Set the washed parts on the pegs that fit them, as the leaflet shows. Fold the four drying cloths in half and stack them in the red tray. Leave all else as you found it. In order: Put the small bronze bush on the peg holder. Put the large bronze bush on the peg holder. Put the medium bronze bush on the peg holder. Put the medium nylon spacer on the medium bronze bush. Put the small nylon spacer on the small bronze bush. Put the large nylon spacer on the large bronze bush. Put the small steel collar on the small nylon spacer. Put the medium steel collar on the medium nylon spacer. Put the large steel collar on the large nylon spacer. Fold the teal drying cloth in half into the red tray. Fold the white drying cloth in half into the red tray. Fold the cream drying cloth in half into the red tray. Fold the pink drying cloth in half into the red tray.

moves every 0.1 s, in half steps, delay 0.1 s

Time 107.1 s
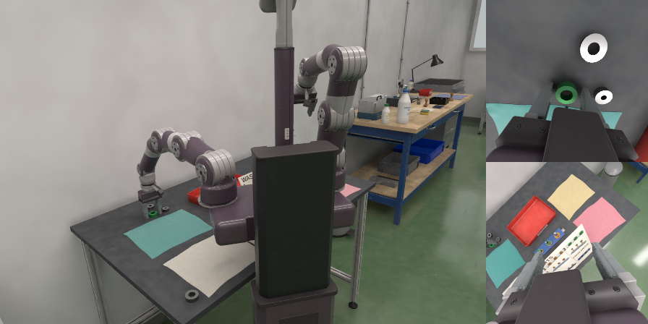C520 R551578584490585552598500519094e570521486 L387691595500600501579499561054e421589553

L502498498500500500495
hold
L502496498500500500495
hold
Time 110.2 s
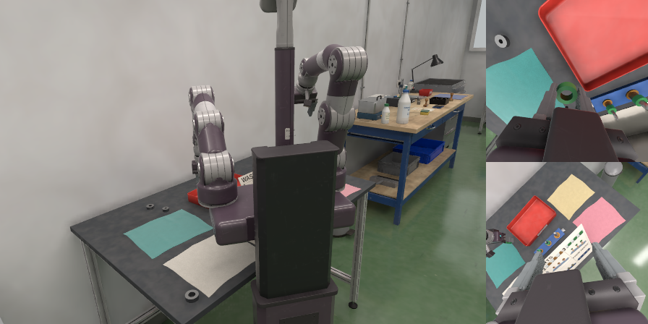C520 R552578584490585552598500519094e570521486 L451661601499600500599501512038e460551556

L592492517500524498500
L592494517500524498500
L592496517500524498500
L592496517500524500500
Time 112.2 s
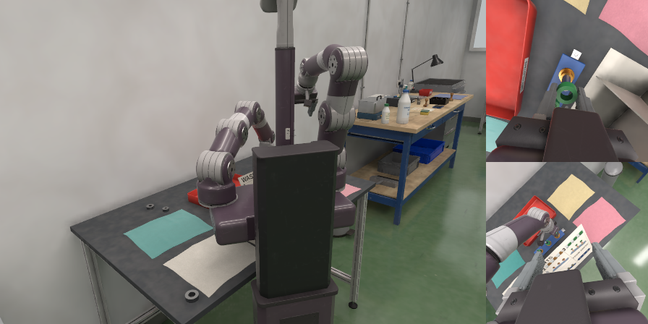C520 R552578584490585552598500519094e570521486 L522666615500600501587501451038e501568562

hold
L496500497
L494500497
hold
hold
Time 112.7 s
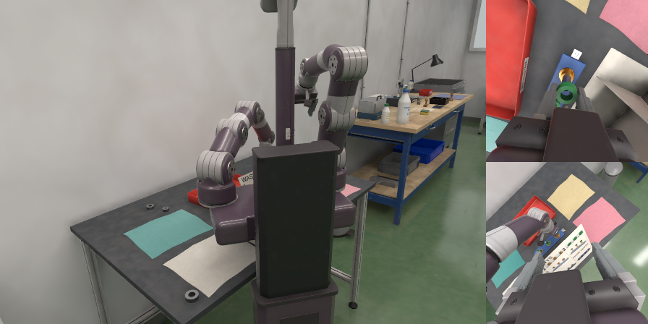C520 R552578584490585552598500519094e570521486 L522666615500600501587501451038e500569562

hold
L498500498
L498504498
L498506498
L498508498
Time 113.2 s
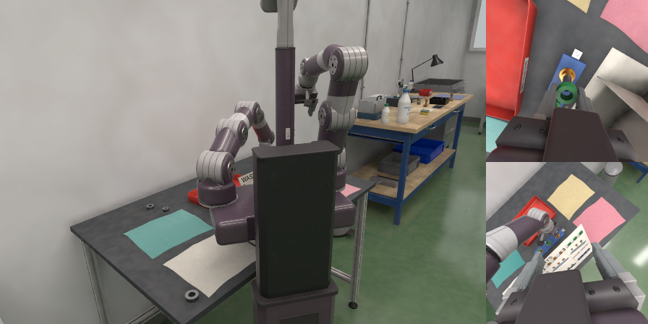C520 R552578584490585552598500519094e570521486 L522667615500600501587501451038e500569563

L498506498
L498506498
L498506498
L499506496
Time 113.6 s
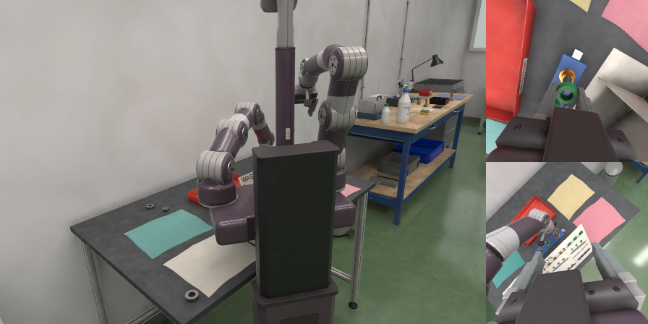C520 R552578584490585552598500519094e570521486 L522668615500600501587501451038e500570563

L499508496
L498510498
L498512498
L498512498
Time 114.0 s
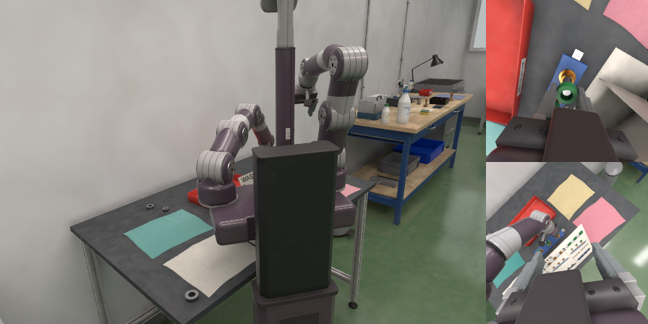C520 R552578584490585552598500519094e570521486 L522671615500600501587501451038e501571563

L500520498
L498528498
L498530498
L498528498
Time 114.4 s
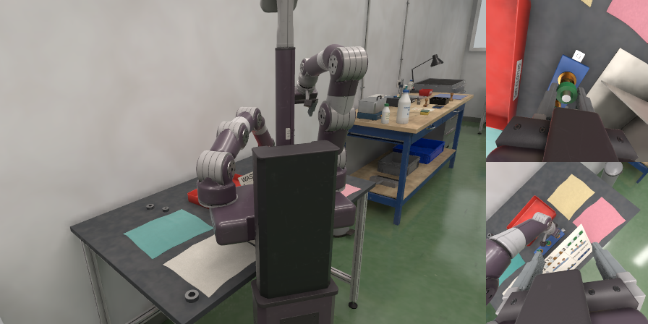C520 R552578584490585552598500519094e570521486 L522676615500600501587501451038e501575564

L500522498
L498518498500500498500
L498508498
hold
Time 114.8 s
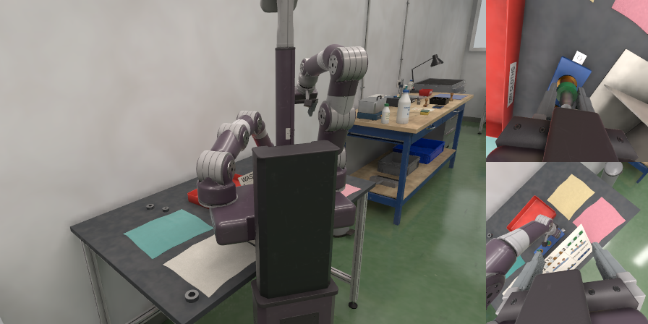C520 R552578584490585552598500519094e570521486 L522680615500600501587500451038e501579565

hold
L498498498500500500521
hold
hold
hold
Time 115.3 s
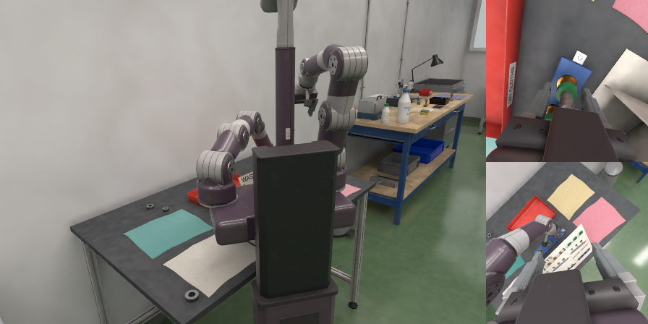C520 R552578584490585552598500519094e570521486 L522681615500600501587500451059e501579565

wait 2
L500494498
L500488498
L498474498
L498458498
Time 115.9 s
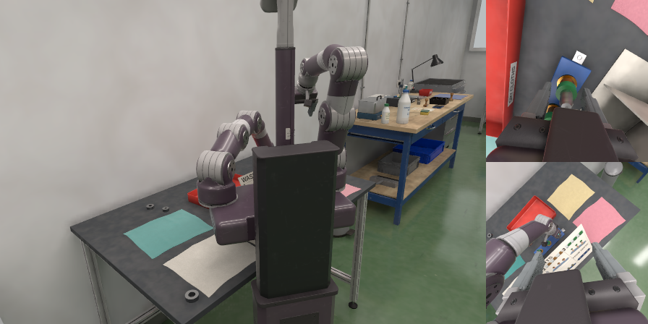C520 R552578584490585552598500519094e570521486 L522679615500600501587500451059e501578565

L500446498
L500446498
L498454498
L498466498
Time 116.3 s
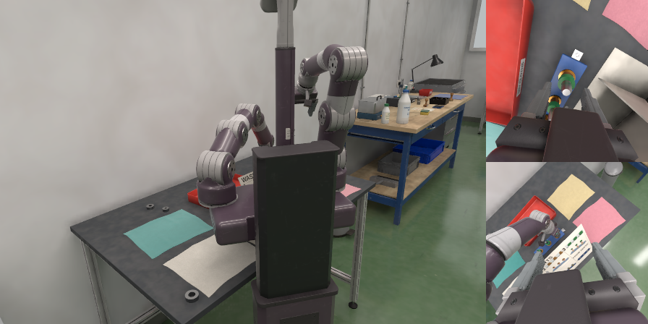C520 R552578584490585552598500519094e570521486 L522669615501600501587500451059e500571563

L498480498
L498490498
hold
hold
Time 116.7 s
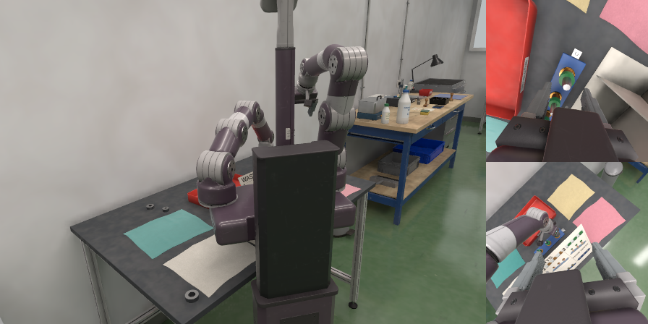C520 R552578584490585552598500519094e570521486 L522666615500600501587500451059e500568562

hold
L490498497500498500494
L476498497500494500500
L454496495500488500500
L436492493500484500500
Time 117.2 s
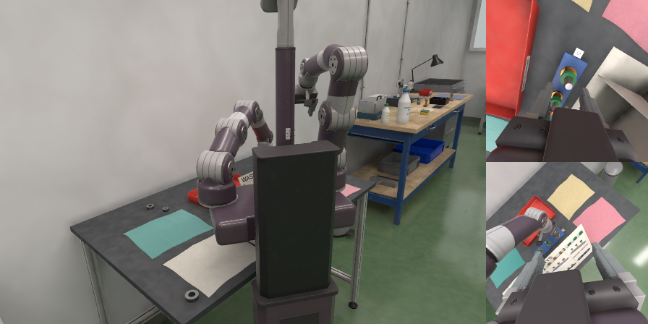C520 R552578584490585552598500519094e570521486 L520666615500600500588500453053e499568563

L418492492500480500500
L408492491500478500500
L404492490500478500500
L404494490500478502500
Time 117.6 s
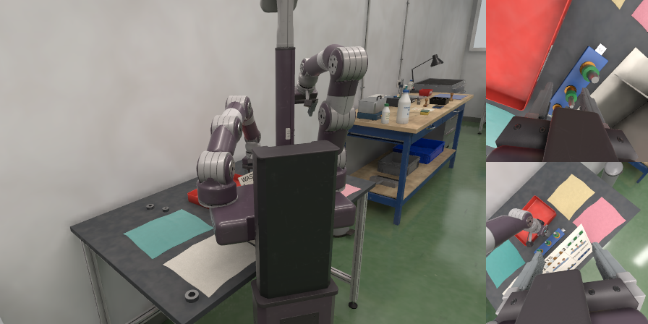C520 R552578584490585552598500519094e570521486 L504664614501600501594500465053e490562563

L404494492500476502500
L404496492500476502500
L404496490500476500500
L404498490500476500500
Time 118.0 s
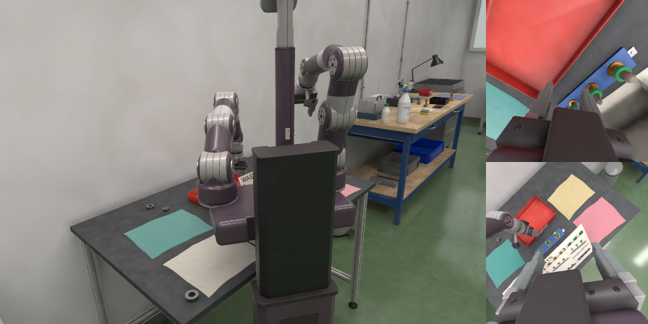C520 R552578584490585552598500519094e570521486 L484664612500600501598500481053e479559562

L402500492500476500500
L404500492500478502500
L404502490500478502500
L406502491500478502500
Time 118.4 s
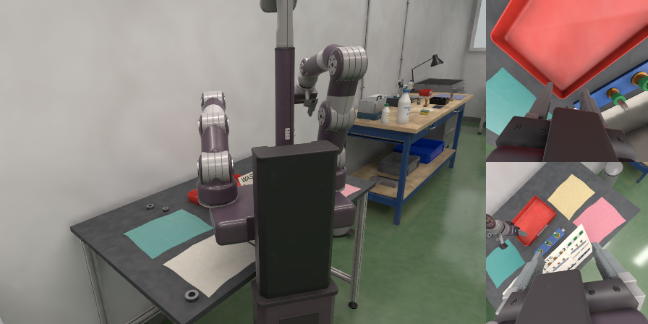C520 R552578584490585552598500519094e570521486 L464664611501600501600499498053e467558562

L406504491500476500500
L404504492500476500500
L404504492500476502500
L406506493500478502500
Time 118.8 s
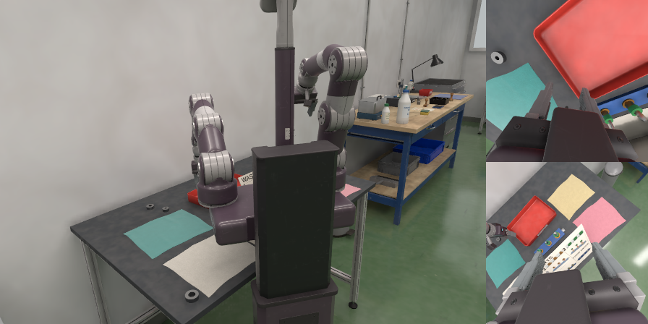C520 R552578584490585552598500519094e570521486 L445665609501600501599499515053e456560561

L406508491500478502500
L406508491500476502500
L406508493500476502500
L406510493500476502500
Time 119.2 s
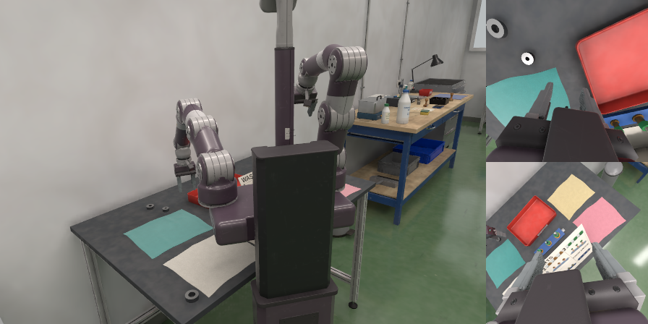C520 R552578584490585552598500519094e570521486 L425667608501600500595499531053e444564560

L406512493502476500500
L410518491502476500500
L430530492500482502500
L452538495500490502500
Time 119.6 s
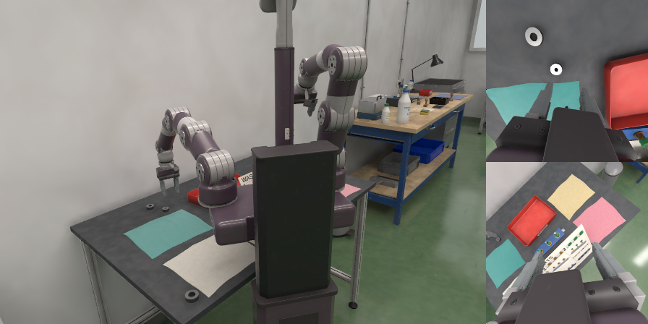C520 R552578584490585552598500519094e570521486 L405670606501600501588498547053e433572558

L478536499502496502500
L494526501
L502512500
hold
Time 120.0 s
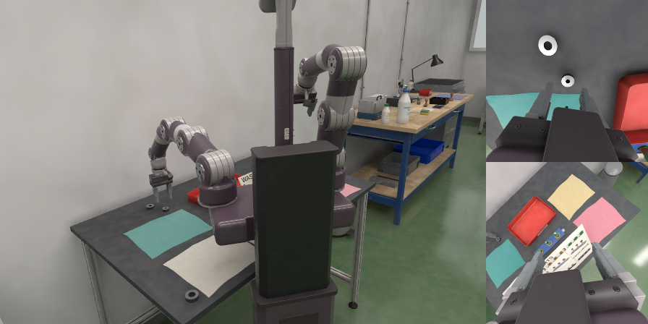C520 R551578584490585552598500519094e570521486 L398677606501600501586499551053e429581558

hold
L502498498
hold
hold
hold
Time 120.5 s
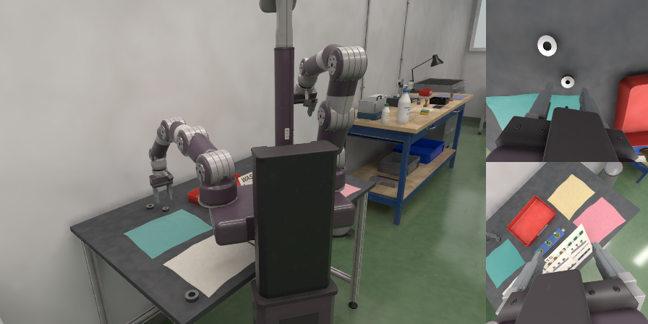C520 R551578584490585552598500519094e570521486 L399678606500600501586499551053e429581558

L504496499
hold
L504498501
hold
hold
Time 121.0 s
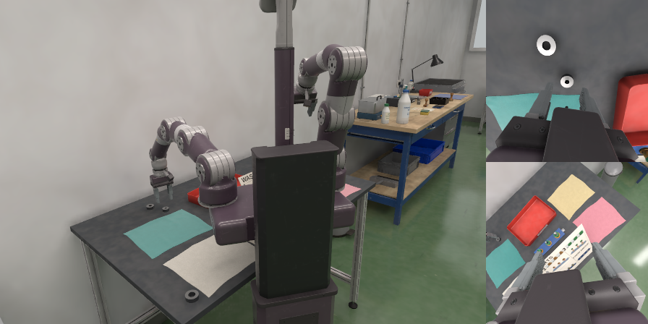C520 R552578584490585552598500519094e570521486 L399678606500600501586499551053e430581558

L500502498
L502508498
L502516498
L502524498
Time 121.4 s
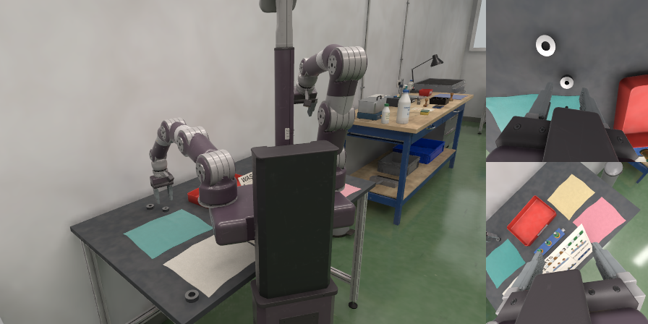C520 R552578584490585552598500519094e570521486 L399679606500600501586499551053e430582558

L503532496
L503538496500500500500
L502536498
L502530498
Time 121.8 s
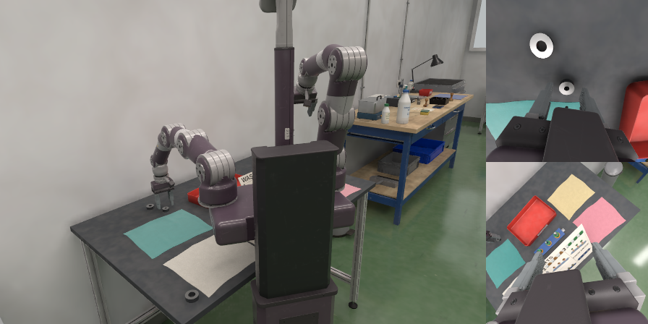C520 R552578584490585552598500519094e570521486 L399686606501600500586499551053e429587559

L502520498
L502512498
hold
hold
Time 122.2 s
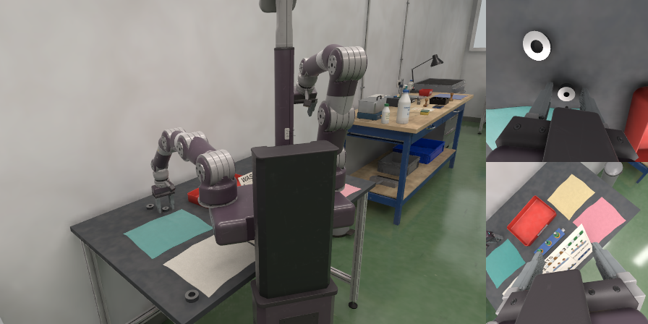C520 R551578584490585552598500519094e570521486 L399691606501600500586499551053e429591560

hold
L500498498500500500495
hold
L500498498500500500495
hold
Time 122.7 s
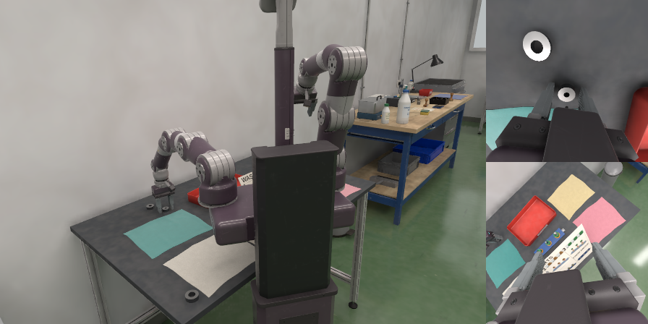C520 R552578584490585552598500519094e570521486 L399691606501600500586499551048e429592560

L502498498500500500495
hold
L502496498500500500495
hold
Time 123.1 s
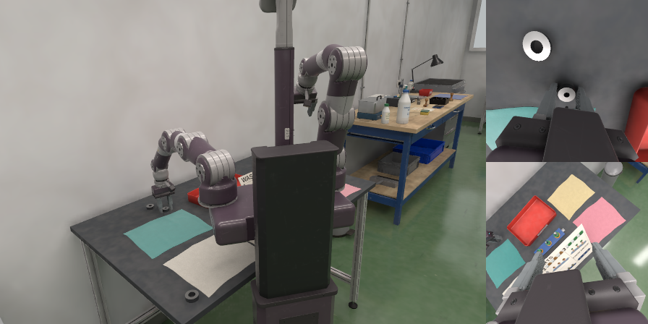C520 R551578584490585552598500519094e570521486 L399691606501600500586499551038e429592560

L502498498500500500495
hold
L502498500500500500495
hold
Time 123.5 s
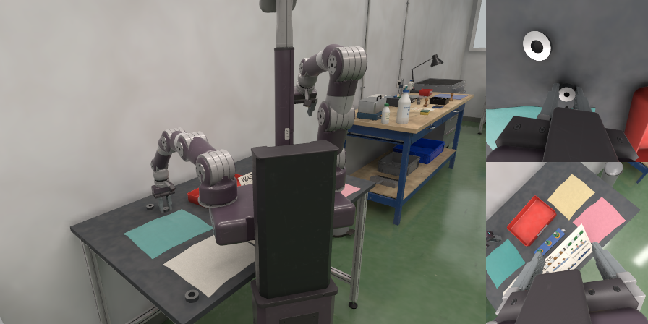C520 R551578584490585552598500519094e570521486 L399691606501600500586499551030e429592560

L502498500500500500495
L500498498
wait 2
L502490498
L502478498
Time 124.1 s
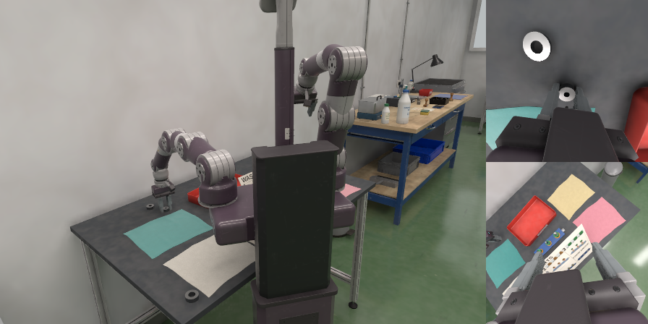C520 R552578584490585552598500519094e570521486 L399691606501600500586499551030e429592560

L505456495
L510440485
L522428473
L535426465500502500500
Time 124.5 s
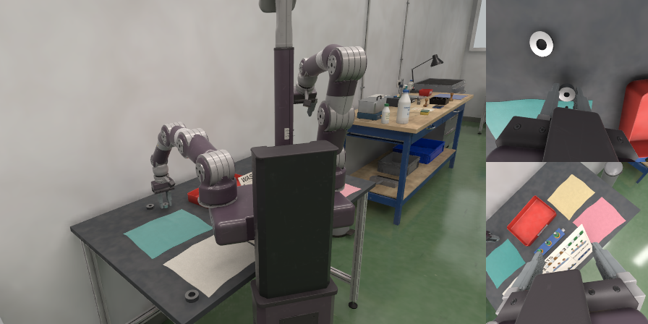C520 R551578584490585552598500519094e570521486 L400683605501600501586499551030e430584559

L555436466500512500500
L573450472498522500500
L582460479498528500500
L585466484498530500500
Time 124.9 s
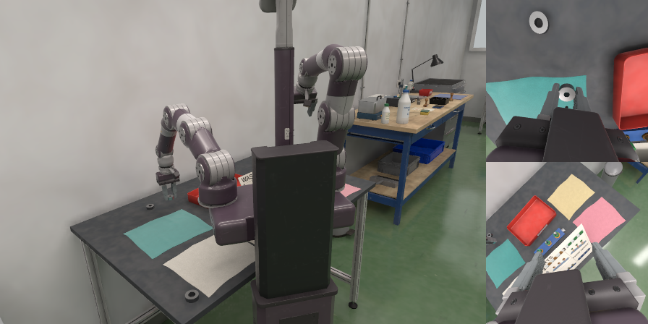C520 R552578584490585552598500519094e570521486 L410671599500600501590500544030e436566555

L589470483498530500500
L590472481498530500500
Re500500498 L590476481498530498500e549456497
L592478481498530498500
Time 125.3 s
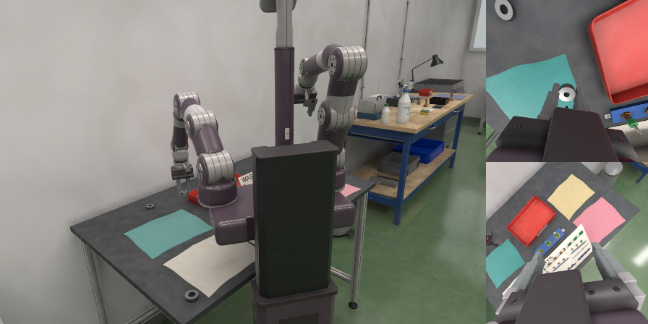C520 R552578584490585552598500519094e570521486 L428665596499600501597501525030e446555554

L591482483500530498500
L591484485500530498500
L591488483500532498500
L591490483498532500500
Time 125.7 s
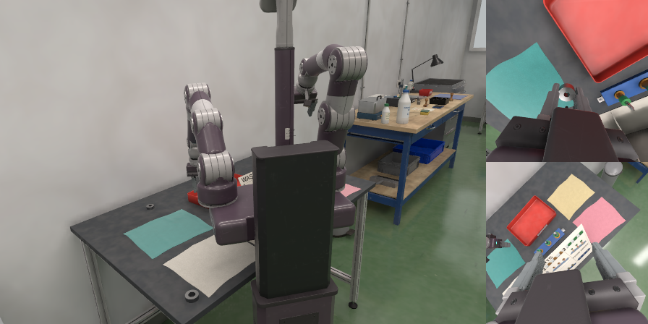C520 R552578584490585552598500519094e570521486 L446661593500600501600500504030e457548553

L593494483498532500500
L593496485500532498500
L593500487500532498500
L593502487500530498500
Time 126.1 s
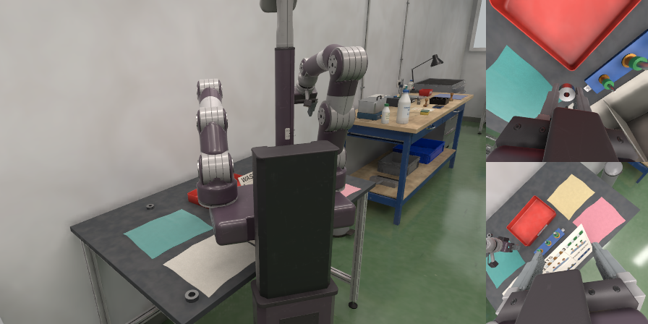C520 R552578584490585552598500519094e570521486 L465660590499600500598501481030e468545551

L591504483500530498500
L588508480500530498500
L576512479500528498500
L559516482500522498500
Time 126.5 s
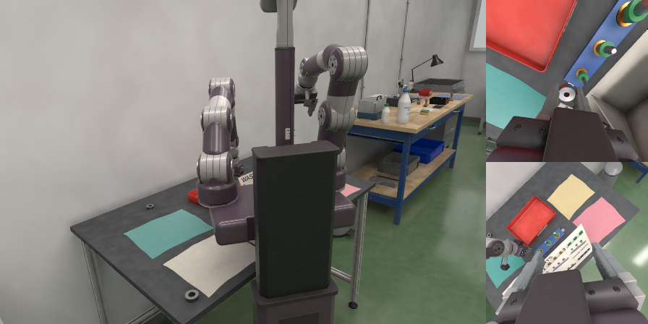C520 R552578584490585552598500519094e570521486 L484661587499600501592501460030e479545551

L534518489
L515520496
hold
L500504498
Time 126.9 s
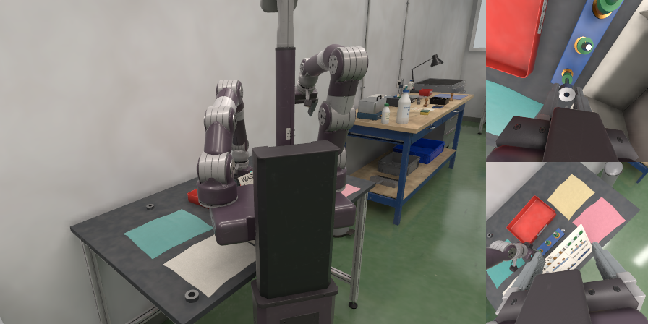C520 R552578584490585552598500519094e570521486 L492665585500600501588500452030e485547552

hold
hold
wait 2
L498498500
hold
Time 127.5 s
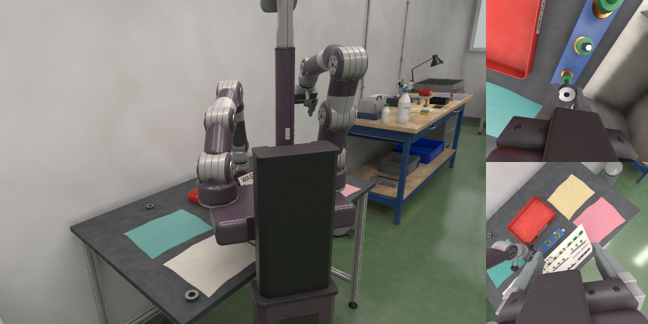C520 R552578584490585552598500519094e570521486 L492666584500600501588500452030e485548552

L498498498
hold
L498498498
hold
L498500498500502500500
L500504498
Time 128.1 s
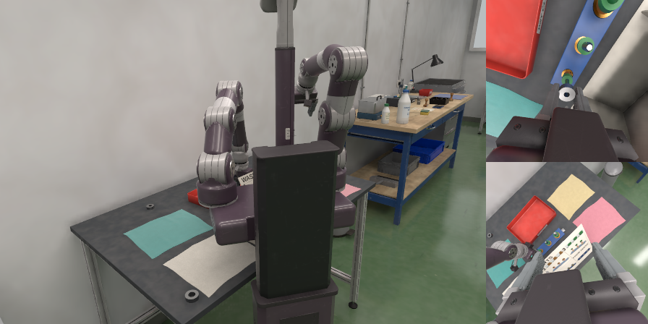C520 R552578584490585552598500519094e570521486 L492666584500600501588500452030e484548552

L500506498
L500508498
L498508498
L498506498
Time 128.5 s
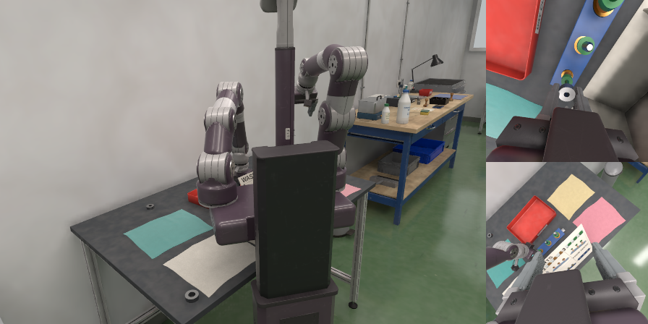C520 R552578584490585552598500519094e570521486 L492668584500600500587500451030e485549553

L498506498
L500506498
L500508500
L500508500
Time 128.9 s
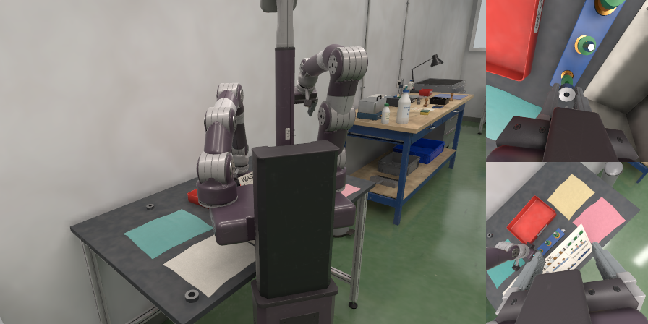C520 R552578584490585552598500519094e570521486 L492669584500600500587500451030e485550554

L498510498
L500512498500500500500
L500516498
L498520498
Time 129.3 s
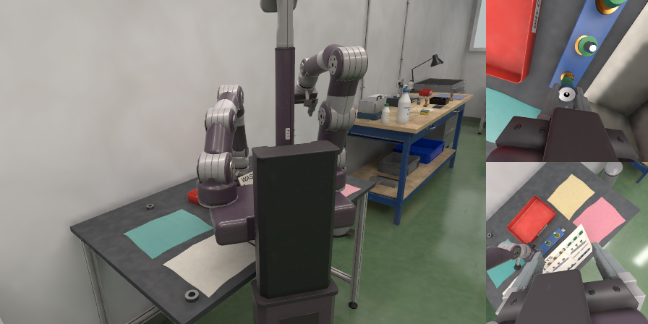C520 R552578584490585552598500519094e570521486 L492672584500600500587500451030e485552555

L498522498
L498520498
L498512498
hold
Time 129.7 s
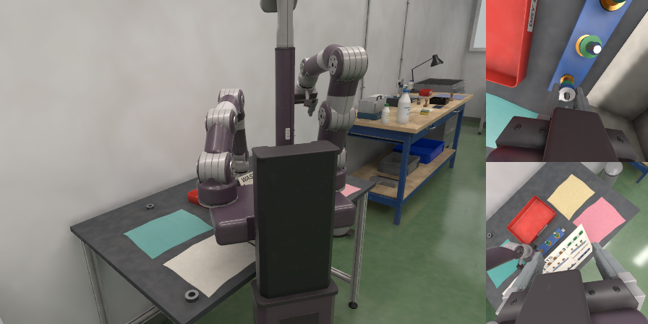C520 R552578584490585552598500519094e570521486 L492677584500600500587500451030e486556557

hold
L500500498500500500529
hold
hold
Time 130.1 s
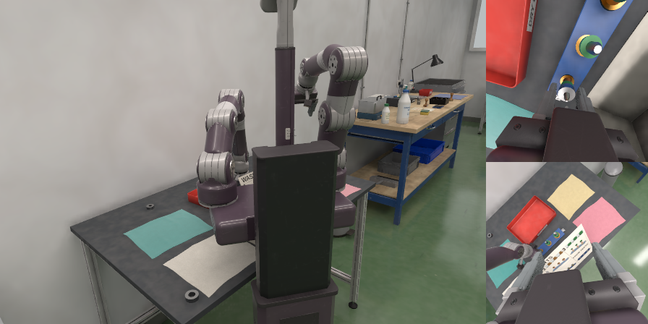C520 R552578584490585552598500519094e570521486 L492677584500600500587500451054e486556557

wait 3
L498496498
L498488498
L498478498
L500462500
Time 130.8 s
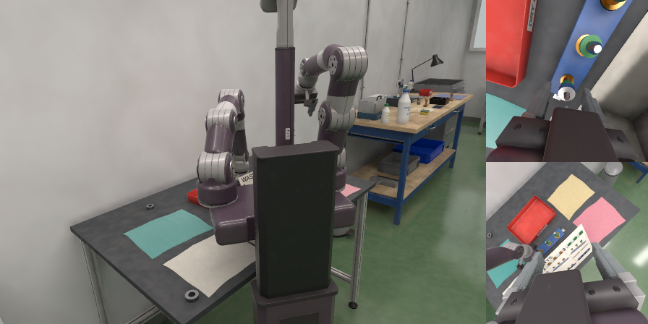C520 R552578584490585552598500519094e570521486 L492676584500600500587500451059e485555557

L500450500
L500454498
L500468498
L498484498
